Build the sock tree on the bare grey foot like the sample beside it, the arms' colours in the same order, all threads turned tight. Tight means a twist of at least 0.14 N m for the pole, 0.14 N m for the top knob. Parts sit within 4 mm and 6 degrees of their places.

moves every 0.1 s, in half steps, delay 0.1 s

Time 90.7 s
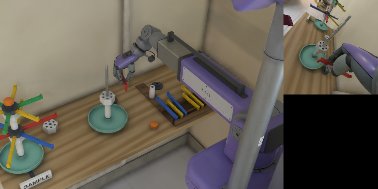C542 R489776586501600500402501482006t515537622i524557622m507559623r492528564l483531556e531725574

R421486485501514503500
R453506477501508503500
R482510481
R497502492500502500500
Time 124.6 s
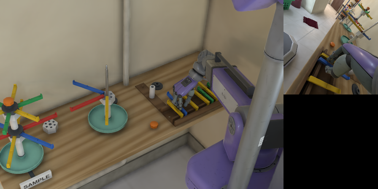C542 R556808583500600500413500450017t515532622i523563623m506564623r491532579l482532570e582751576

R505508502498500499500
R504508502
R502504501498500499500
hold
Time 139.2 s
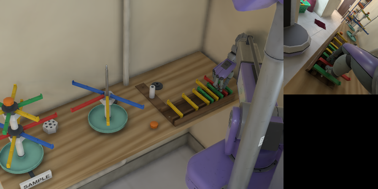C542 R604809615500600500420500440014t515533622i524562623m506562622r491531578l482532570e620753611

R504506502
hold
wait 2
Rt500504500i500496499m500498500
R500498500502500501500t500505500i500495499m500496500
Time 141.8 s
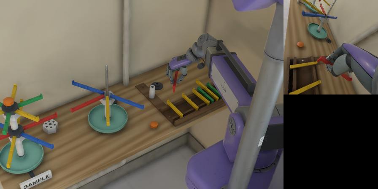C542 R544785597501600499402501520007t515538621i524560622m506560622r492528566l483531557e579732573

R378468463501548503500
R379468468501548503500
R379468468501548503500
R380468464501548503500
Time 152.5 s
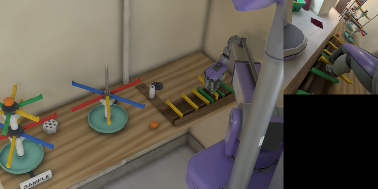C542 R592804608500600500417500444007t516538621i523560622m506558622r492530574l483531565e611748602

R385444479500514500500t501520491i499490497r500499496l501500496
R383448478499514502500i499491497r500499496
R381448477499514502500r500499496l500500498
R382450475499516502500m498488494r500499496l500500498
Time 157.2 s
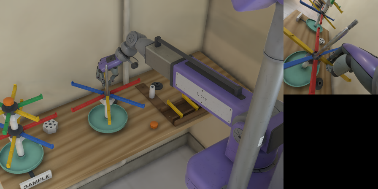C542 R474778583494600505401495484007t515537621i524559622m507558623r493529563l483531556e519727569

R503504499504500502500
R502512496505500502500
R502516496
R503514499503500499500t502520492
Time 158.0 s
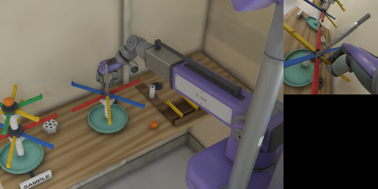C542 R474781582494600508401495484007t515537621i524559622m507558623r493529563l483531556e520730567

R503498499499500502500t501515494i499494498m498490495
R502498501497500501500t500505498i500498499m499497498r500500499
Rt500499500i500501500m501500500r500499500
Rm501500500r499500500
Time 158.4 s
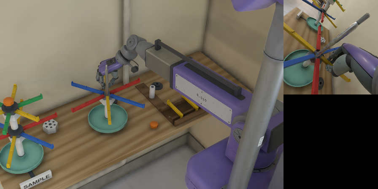C542 R474781582494600507401495484008t515536621i524560622m506559623r493529563l483531556e520730567

Rt500499500i500501500m501500500r500501500
Rt500499500m500501500r500501500
R503494499502500501500t500497500i500503501m500503500
R503488499r500500499
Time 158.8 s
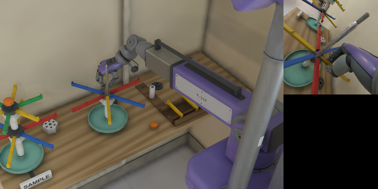C542 R474781582494600507401495484011t515534622i524561622m507561623r493529564l483531557e520730568

R501474498m500503500r500500502l500500502
R501466498m499501500r499501505l500499505
R503474499r499500506l500500508
Rr499500504l500501510
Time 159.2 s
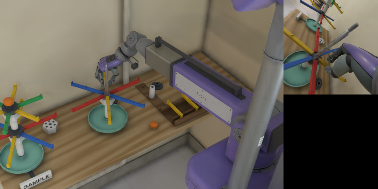C542 R474776582493600507402495484016t515532622i524564623m507563623r492529568l483530560e520726567

Rr500500506
Rr500500505l500501505
Rr500501502l500501501
Rt500495501i500506500m500498498r499501501
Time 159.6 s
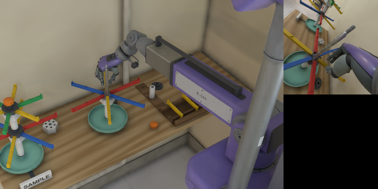C542 R474776582493600507401495484016t515532622i524564623m506563623r492530575l482531568e520725567

Rt500483503i498519500m499488491l501500500
Rt500469502i497531498m499481482r500501502l501500501
Rt500466500i494532495m499478473r500501502l500501502
Rt500474498i495522495m501485476r500501502l500501502
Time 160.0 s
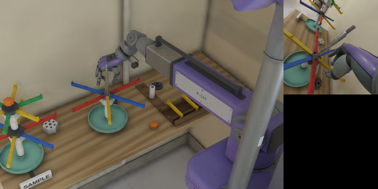C542 R474776582493600507401495484042t515511625i522587623m505548611r492531576l482532568e520725567

Rt500485497i495511496m501492484l500501502
hold
Rm500499495l500500501
R504496502t500501500i499498500l500500501
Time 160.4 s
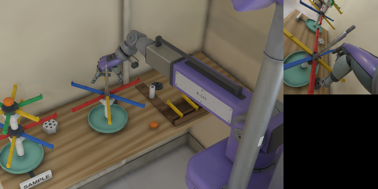C542 R474776582493600507401495484064t515491622i516603619m506537590r491532578l482532570e520725567

R512490508t500505500i499495501m500500497
R524482515495502502500t500509500i499492502
R533478524490506502500t500511500i500492502
R541474531488508501500t500511500i500494502
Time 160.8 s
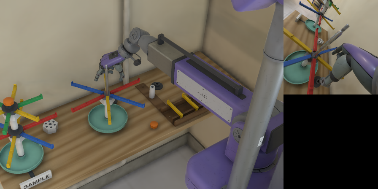C542 R477774584493600505401493485055t515497622i515597620m506537587r491532578l482532570e522724569

R544476539484514502500t500511500i500496501
R546480545479522502500t500511500i500495501
R538494541475528502500t500509500i500493501
R528506535476532500500t500507500i500493501
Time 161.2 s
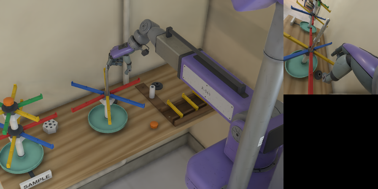C542 R486770593491599493400491498038t515510622i515591622m506537587r491532578l482532570e530721577

R517518530476536500500i500492501
R509526524476536500500t500503500i500491501
R503532519478536501500t500503500i500489500
R498538514478536501500t500504500i500489500
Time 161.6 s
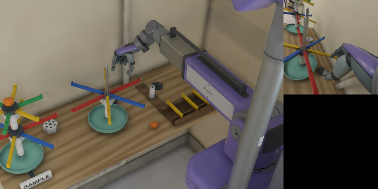C542 R489774598487597478403493525027t515516622i515581623m506537587r491532578l482532570e535726583

R493544515479534504500t500506500i500491500
R492552514478534505500t500506500i500496500
R489558515478528505500t500496500
R486562511480520506500t500504499i500492499m500499499r500499498l501500500
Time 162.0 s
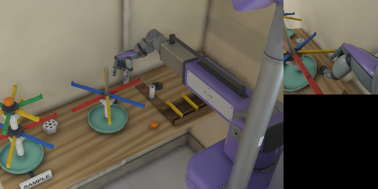C542 R486784601478591466413497549017t515522622i515571623m506537587r491532578l482532570e535735585

R481564509486504507500t500501500i500499500m500499500r500499500l501500501
R477562507491490505500t500505500
R476560505496480500500t500504500i500498500r500500499
R476558500498474499500t500502500i500502500m500501500r500500499
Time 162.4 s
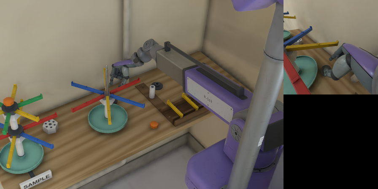C542 R482798602475587457413499549014t515523622i515569623m506536587r491531579l482532570e533749590

R480550500500474500500
R485544500500480500500
R492534499500490500500
R498526499
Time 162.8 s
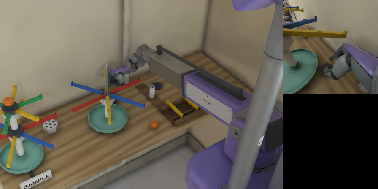C542 R478809602482586453406500535013t515525622i515570623m506537587r491531578l482532570e526759598

R503514499
hold
hold
hold
hold
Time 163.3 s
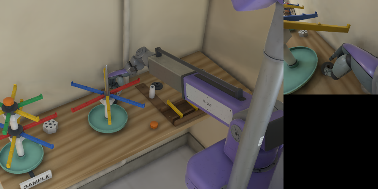C542 R478812602483587453406500534013t515525622i515570623m506537587r491531578l482532570e525763598

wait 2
R500506500500498500500
R500512500
R500518500
R503518499
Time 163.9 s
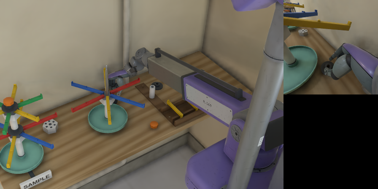C542 R477814602483586453406500533013t515525622i515570623m506537587r491531578l482532570e525764599

R503516499
R503512499499500502500
hold
hold
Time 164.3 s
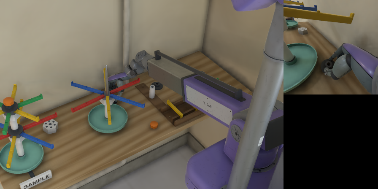C542 R478817602483586452406500534013t516525622i515570623m506537587r491531578l482532570e525767599

hold
Rt499503500i500494499
R501500498503500499500t499504500i500492499
Ri500494499
Rt499504500i500501500
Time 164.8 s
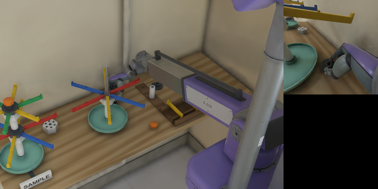C542 R478817602483587453406500533008t516527622i515565623m506537587r491531578l482532570e525767599

Rt499499500i500503500
Rt499503499i500498500m500499499r500500499l500500499
Rt500508498i501492499m500498496r500499496l501500497
Rt500511497i502489498l502499496
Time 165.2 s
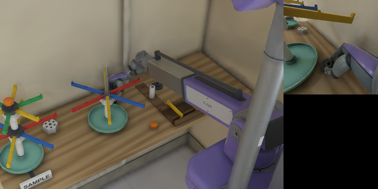C542 R478817602483587453406500533007t516529621i515566623m506536586r491531578l482532570e525767599

Rt500507498i501492499l501500498
Rt500501500i500498500m500501501r500500501l500500501
Rt500498500i500501500m500501503r500501503
Ri500502500l499501502
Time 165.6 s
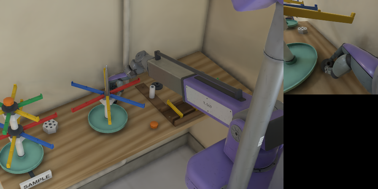C542 R478817602483587453406500533005t517530621i516565623m506535584r492531576l482532567e525767599

Rt500498500i500502500l500500502
hold
Rt499498500l500500501
hold
Rt499498500
hold
hold
hold
Rt499498501
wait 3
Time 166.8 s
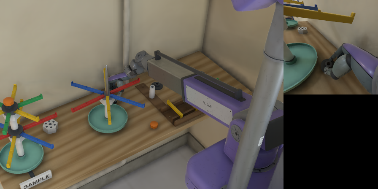C542 R478817602483587453406500533010t517527622i516567623m506536586r492531578l482532570e525767599

hold
hold
hold
hold
Rt498499500
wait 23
Rt498499501
hold
hold
hold
hold
hold
Rt498499500
hold
R501496498t497499499
R503478499
R503462499
R503468499t501499500i500502500
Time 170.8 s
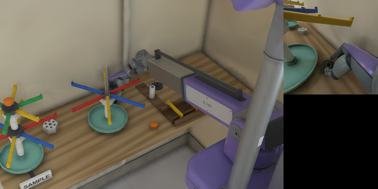C542 R478814602483587453406500533010t514526621i516567623m506536586r492531578l482532570e525766599

hold
Rt501499501m500500501l500500501
Ri499501500
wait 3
R500482500
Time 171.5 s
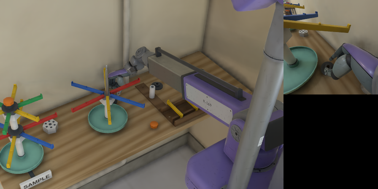C542 R478812602483587453406500533013t515525622i515570623m506536587r492531578l482532570e525763598

R500472500t500499500i500501500
R501490498
R503514499
R503516499i500501500
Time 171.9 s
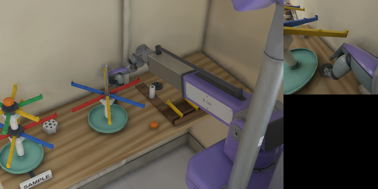C542 R477809602483587453406500534013t515525622i515570623m506536587r492531578l482532570e525760598

hold
hold
hold
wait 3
R501506498
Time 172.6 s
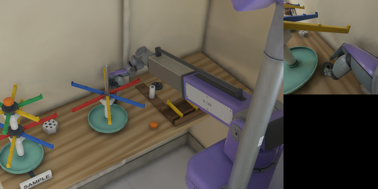C542 R478811602483587453406500533014t515524622i515571623m506536587r492531578l482532570e525762598

R501514498498502499500
R501518498
R500518500
R502516501
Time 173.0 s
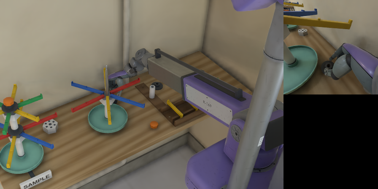C542 R477815602483586453406500534014t515524622i515571623m506536587r492531578l482532570e525765598

R503512499499500502500
R503504499
hold
hold
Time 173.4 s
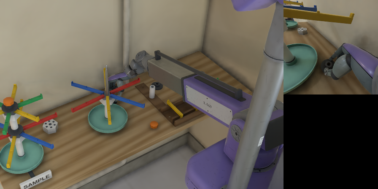C542 R477817602483586452406500534014t515524622i515571623m506536587r492531578l482532570e525767599

hold
Rt500504500i501493499
R501498498501500498500t500505500i501492499
Rt500505500
Rt500505500i500499500
Rt500503499i500502500r500500499
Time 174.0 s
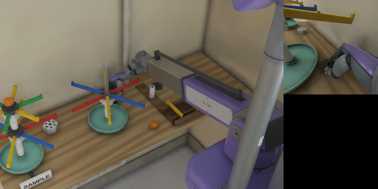C542 R477817602483586452406501534007t515528622i516564622m506536587r492531578l482532570e525767599

Rt500506498i500496500m500499497r500499497l501500498
Rt501510496i502490498m500498496r500499496l502499496
Rt500507497i501491498m500498496r500499496
R503492499t500503499i500495499m500498496r500499496l502499496
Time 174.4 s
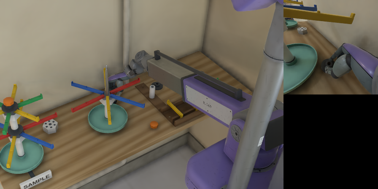C542 R477817602483586452406501534004t515531621i516565623m506535585r492531576l482531569e525767599

R508464497499506502500m501498496r500499496l501499496
R516430494499514502500i500497500m501499496r500499496l501500497
R532402488498524504500m500499497r500499496
R541386481496532505500
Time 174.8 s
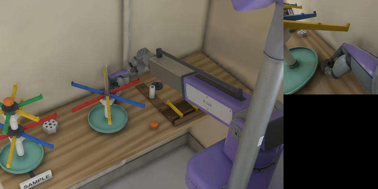C542 R479810602480586453408500539004t515530621i515565622m507533580r492530572l483530563e527761596

R536376474t501505499i501494499m500500497r500500497l500501499
R521374472498502504500t501507499i501493499r500500496l500501498
R508370473500484504500t501508498i501492498m500500497r500499496l501500498
R499372473503472503500t501509497i501491498m500499496r500499496l501500497
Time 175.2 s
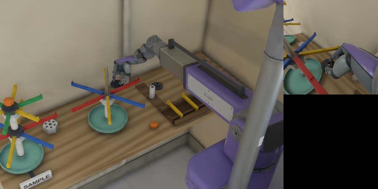C542 R485785597472585455414499551004t515530622i516564623m507533577r492529569l483531561e536740586

R491372472505462504500t502510497i502490498m500499496r500500496
R486372467503456503500t502511497m500500496r500500496l500500498
R480376461501452503500m500500497
R476380452501452503500i501489498m500500497r499500497
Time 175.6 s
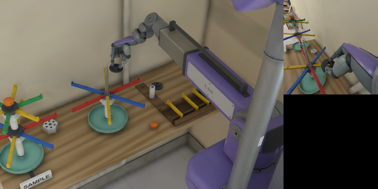C542 R484758591481586452404495529002t515531621i516564623m507532573r492529566l483531558e533718588

R469402433501458498500
R464430418501466494500
R470472425499476493500
R479502445499486493500
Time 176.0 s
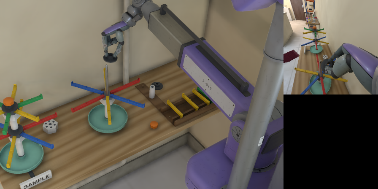C542 R478738578498587450400497500002t515530622i516564622m507532570r492529564l483531557e521700585

R489510471
R496504489t501507498i501494499
R503500499t501504499i500497500m500501502r500501499l501500502
Rm500501504r500501501l501500503
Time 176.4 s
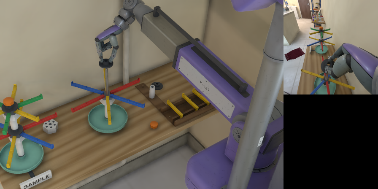C542 R475739570504587450400501494003t515530622i516564622m507532570r492529564l482531557e516700580

Rm500501505r500501502l501500504
Rr500500502
hold
hold
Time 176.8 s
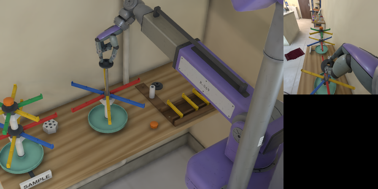C542 R475739570504586450400500494004t516529622i515564622m507533575r492529568l483530560e516700580

R502500501500498500500m500500502r499500500l501501502
R504504502
R504510502
R503516499
R503522499
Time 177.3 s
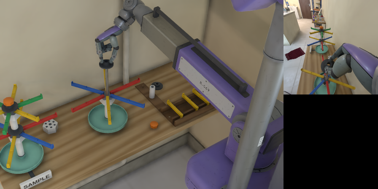C542 R475740571504586450400501493004t516529622i515564622m507533576r492529569l483531561e516701581

R503530499
R503542499
R503552499
R503562499
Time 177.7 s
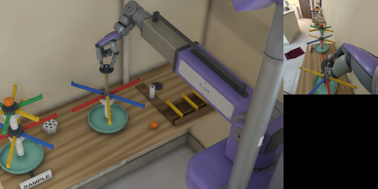C542 R475747571504586450400500493004t516529622i515564622m507533577r492529569l483531561e516707581

R502572501
R503582499t500506498r500500499
R503586499l501500501
R503574499t500507498i501495499m500500499r500500498l501500500
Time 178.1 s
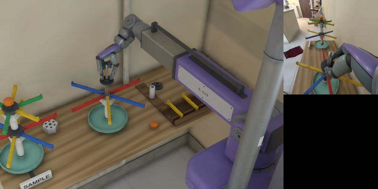C542 R475763571504586449400500493004t516529622i515564622m507533577r492529569l483531561e516720581

R502556501t500508498i501493499m500500497r500500497l501500499
R502536501t501506499i501494499m500500496r500500496l501500498
R503518499t500504499i500497499m500500498r500500497l501500500
Rm500500501r500500499l501500502
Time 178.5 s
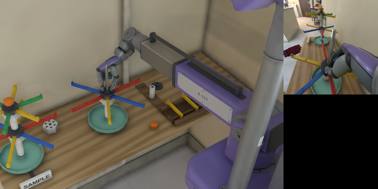C542 R475776571504586450400500493004t515530622i516564622m507533574r492529567l483531560e516732581

Rm500500502
Rt501506498i501495499
hold
Rt501506499l500500501
Rt500502500i500498500r500500499l501500500
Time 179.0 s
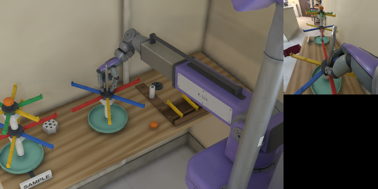C542 R475777570504586450400500493004t515530622i516564622m507533575r492529568l483531560e516732581

R502498501497500501500t500499500i499500500r500500499l501500500
Ri500501500r500500499l501500500
Rt500499500i500501500r499500500
Rt500498500i500501500r499500500
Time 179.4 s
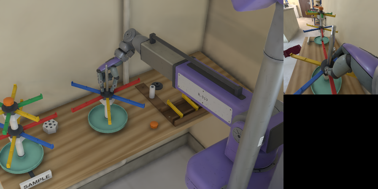C542 R475777571504586449400500493006t516528622i515566623m507533575r492529568l483531560e516733581

R502496501t500496500i500503500r499500500
R502486510t499494500i499505500m500501503r500500503l500500502
R501474522503500499500t500496500i500505500m500500506
R500468529t500499500m500501506r500501503l500501508
R499470526m499501506r500501503
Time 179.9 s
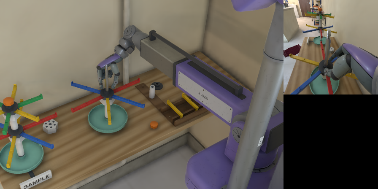C542 R475773574504586450400501493014t515523622i515570623m507534579r492529571l483530562e515730583

R502480516m499501504r500501503
R502490505m499501503r499501503l500502505
Rm500501503r499501503l500501502
Rl500501502
